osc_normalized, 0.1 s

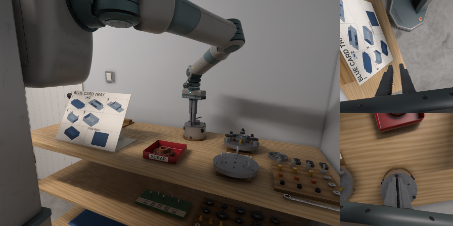R 690 -338 122, 1 0 -100, 49 87 0, 4. L 424 360 368, 0 0 -100, -93 37 0, 19. Base. Camera -370 -477 390, 95 24 -21, 25 -97 1

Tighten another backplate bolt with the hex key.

[-0.002, -0.003, 0.000, -0.001, -0.001, -0.126, 1.00, 0.000, 0.000, 0.000, 0.000, 0.000, 0.000, 0.71, 0.000, 0.000, 0.000]
